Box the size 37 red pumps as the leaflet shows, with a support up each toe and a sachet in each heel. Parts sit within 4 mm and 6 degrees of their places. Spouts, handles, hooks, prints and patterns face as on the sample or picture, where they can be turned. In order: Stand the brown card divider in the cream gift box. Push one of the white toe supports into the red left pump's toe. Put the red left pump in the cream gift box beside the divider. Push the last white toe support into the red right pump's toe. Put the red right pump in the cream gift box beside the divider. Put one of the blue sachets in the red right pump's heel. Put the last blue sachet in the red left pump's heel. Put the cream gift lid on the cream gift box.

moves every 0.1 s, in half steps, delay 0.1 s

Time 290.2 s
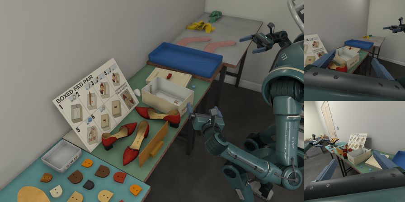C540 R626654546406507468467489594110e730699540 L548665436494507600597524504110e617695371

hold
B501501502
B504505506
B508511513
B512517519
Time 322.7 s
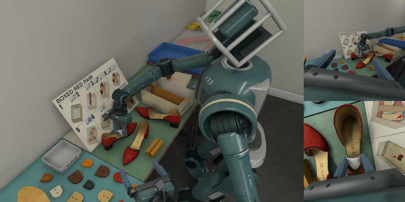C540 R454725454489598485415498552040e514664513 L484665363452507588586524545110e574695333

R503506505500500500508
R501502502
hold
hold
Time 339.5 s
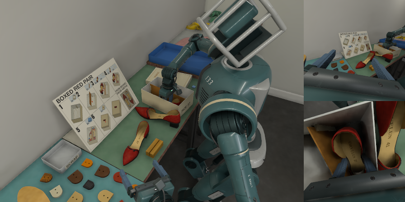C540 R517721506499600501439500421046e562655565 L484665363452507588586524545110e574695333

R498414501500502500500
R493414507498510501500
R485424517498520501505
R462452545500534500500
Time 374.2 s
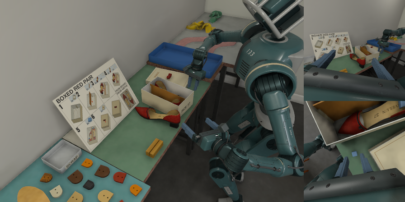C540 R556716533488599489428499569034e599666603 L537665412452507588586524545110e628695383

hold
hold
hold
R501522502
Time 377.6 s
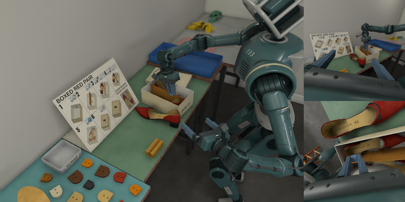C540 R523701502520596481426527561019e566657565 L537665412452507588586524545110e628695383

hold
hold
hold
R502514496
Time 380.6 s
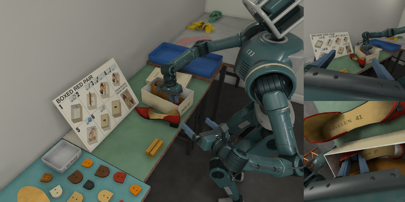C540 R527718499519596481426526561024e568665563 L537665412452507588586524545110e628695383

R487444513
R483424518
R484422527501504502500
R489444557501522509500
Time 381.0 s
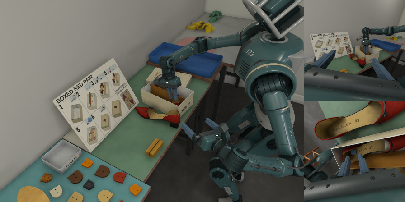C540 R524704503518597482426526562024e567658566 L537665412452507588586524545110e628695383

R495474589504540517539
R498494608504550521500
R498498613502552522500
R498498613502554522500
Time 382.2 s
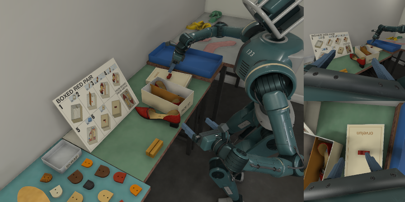C540 R524702570459591507520502598063e605657610 L537665412452507588586524545110e628696383

R499544532509534511500
R498532508506520506500
R501512502
hold
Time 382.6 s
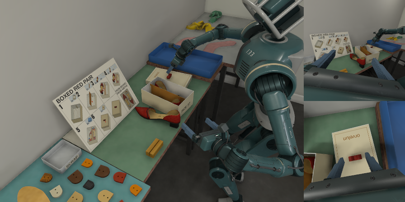C540 R524709576455587520541500591063e608661610 L537665412452507588586524545110e628695383

hold
R494518499
R490534499498500501500
R493542500
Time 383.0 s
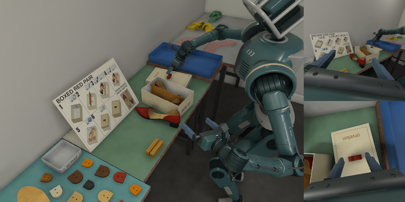C540 R523712576455587520541499591063e608662610 L537665412452507588586524545110e628695383

R497542499
R499538498
R500532500
R500520500
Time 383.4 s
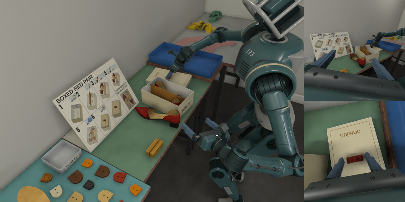C540 R522720576455587520541500591063e608665609 L537665412452507588586524545110e628695383

R500510500
hold
hold
R500500500500500500484
hold
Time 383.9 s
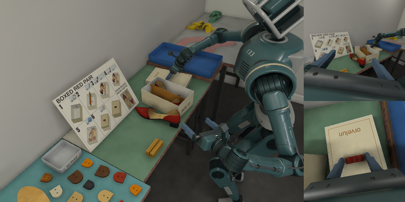C540 R522722576455587520541500591063e608666608 L537665412452507588586524545110e628695383

hold
hold
hold
hold
R500474500500496500496
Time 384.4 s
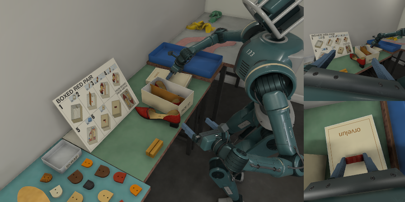C540 R522722576455587520541500591051e608666608 L537665412452507588586524545110e628695383

R499446498500492500500
R497426499500482500500
R498420497500472500500
R498418497500466500500e512456519
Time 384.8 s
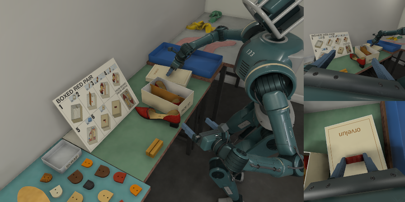C540 R522713576454587517534500594051e609662610 L537665412452507588586524545110e628695383

R500420496500464500500
R500420496500462500500
R498420494500462500500
R500420496500462500500
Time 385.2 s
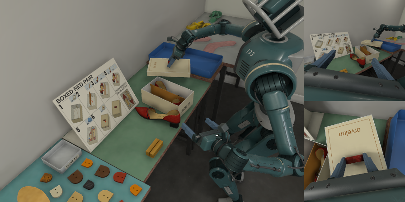C540 R522695575451587504508500600051e612654614 L537665412452507588586524545110e628695383

R500420496498462501500
R501420494498462501500
R504424491500462500500
R509430487500464500500
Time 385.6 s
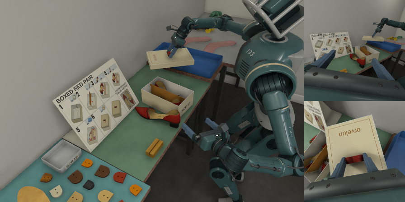C540 R522678574452587489480501598051e613648615 L537665412452507588586524545110e628695383

R513436483500464500500
R516442476500462500500
R521450470500462500500
R529460463500462500500
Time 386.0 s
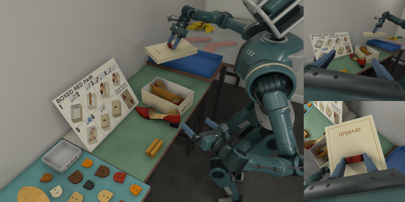C540 R525664570457587476453501588051e611644615 L537665412452507588586524545110e628695383

R534466457500462500500
R541476448500462500500
R545484441500462500500e497492499
R547492437498464501500
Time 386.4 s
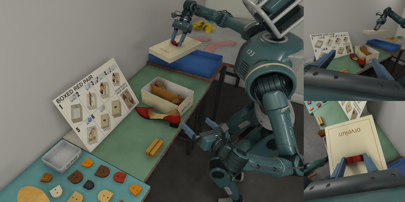C540 R532657561465587465430501572051e609642614 L537665412452507588586524545110e628695383

R546496435498464501500
R538500433500462500500
R525500435500462500500
R508500438500462500500
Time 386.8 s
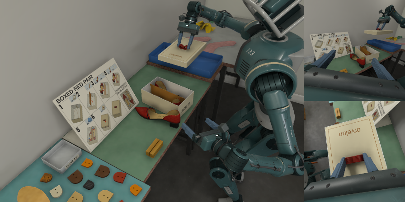C540 R541656547475587456413500550051e606642613 L537665412452507588586524545110e628695383

R497500443499462498500
R482500445499464498500
R470500448500464500500
R453500452499462503500
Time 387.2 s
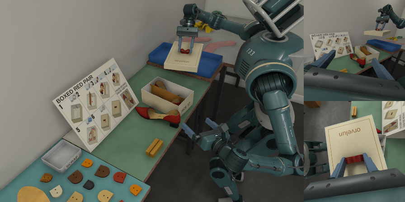C540 R540656534489586451403501524051e595643607 L537665412452507588586524545110e628695383

R443502455498462501500
R441506459500464500500
R444512464501464502500
R450522470501464502500
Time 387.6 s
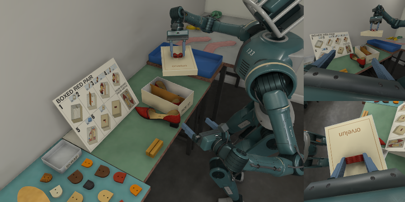C540 R529656525503586449400501495051e580642594 L537665412452507588586524545110e628695383

R456532476501464502500
R464538480498462501500
R473546484498462501500
R481554488501464502500
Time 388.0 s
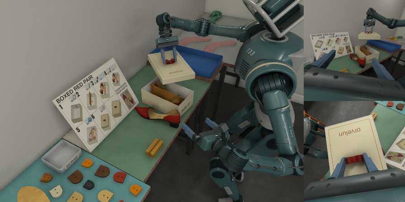C540 R520662519517586452405501468051e571642581 L537665412452507588586524545110e628695383

R489562493501464502500
R495568496500462500500
R498574501500462500500
R501576502501462502500
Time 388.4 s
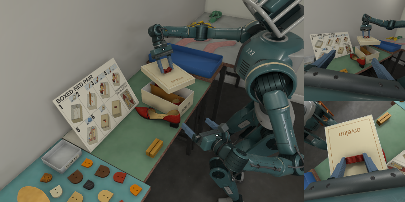C540 R517675518529586458418501443051e566645572 L537665412452507588586524545110e628695383

R504576502501464502500
R502562503500470500500
R502544503498478501500
R501524502
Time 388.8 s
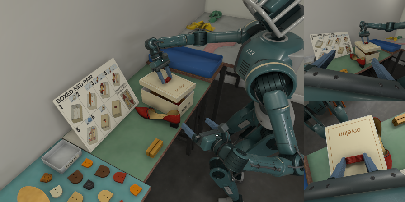C540 R517691518539586467435500424051e565650565 L537665412452507588586524545110e628695383

hold
hold
hold
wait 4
R502506499502498499500
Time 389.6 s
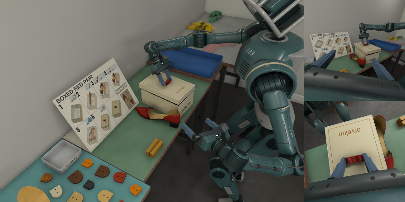C540 R517694518540586469439499421051e565651564 L537665412452507588586524545110e628695383

R503516501503498501500
R503526501
R501532502
R500536500
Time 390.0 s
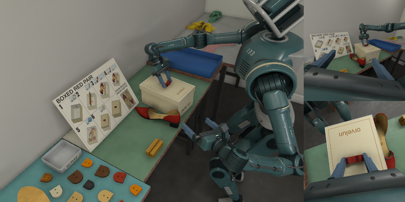C540 R518697518540587470439500420051e565652564 L537665412452507588586524545110e628695383

R499534498
R500522500
R502510499500500500514
R500502500
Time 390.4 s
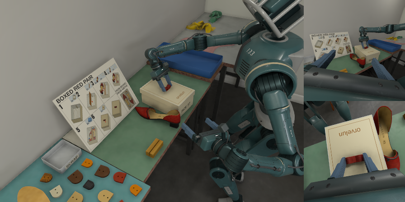C540 R518703518540587470439500421051e565655563 L537665412452507588586524545110e628695383

hold
hold
hold
hold
R502468503500500500515
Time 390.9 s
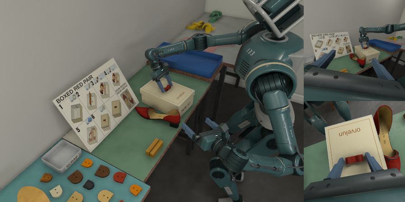C540 R518704518540587470439500421065e565655563 L537665412452507588586524545110e628695383

R505436508
R515418528e507456548
R528420548500500500515e515442571
R538426564e526438583
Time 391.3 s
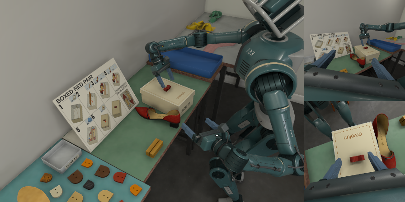C540 R520691522540587470439500420084e567646573 L537665412452507588586524545110e628695383

R542432566e532442577
R536446557e531452561 Le498500501
R527462542e523466540
R514480522e513484520
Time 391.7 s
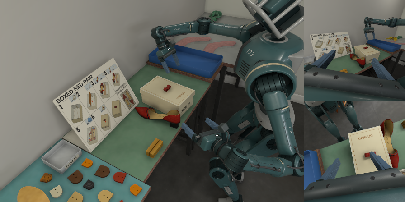C540 R527679534539587470439500421090e572638584 L537665412452507588586524545110e628695383

Re503498505
hold
hold
hold
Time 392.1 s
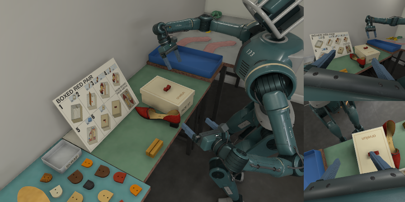C540 R529676536540587470439500421090e574636587 L537665412452507588586524545110e628696383

hold
hold
hold
hold
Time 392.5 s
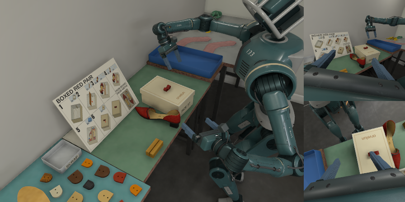C540 R529676536540587470439500420090e574636587 L537665412452507588586524545110e628696383

hold
hold
hold
hold
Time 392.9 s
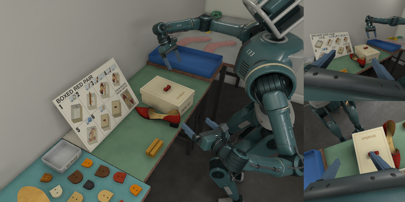C540 R529676536540587470439500420090e574636587 L537665412452507588586524545110e628696383

done
